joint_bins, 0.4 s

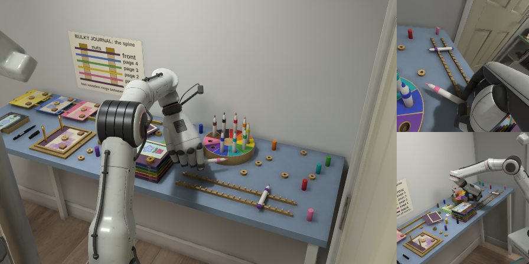R joints -41 25 82 -66 124 118, 528 247 38, 22 -3 -98, -41 -91 -6, 0, tips 24 51 154, 26 79 157, 9 64 89, -14 61 79, -31 60 72. Torso joints 287. Base. Camera -168 -559 811, 56 65 -52, 75 -66 0

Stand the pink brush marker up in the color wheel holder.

121 98 171 131 86 113 1 128 128 128 128 128 128 128 128 128 128 128 128 128 128 128 128 128 128 128
